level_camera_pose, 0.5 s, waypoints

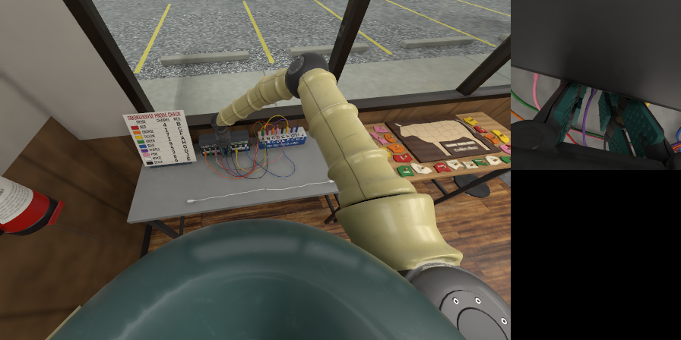R -176 782 670, 0 100 0, 99 0 16, 20. Base. Head -6 55. Camera 826, 0 82 57, 100 0 0
R456695417500600500599500516020 B500500500 E500500

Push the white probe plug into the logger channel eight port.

E499500
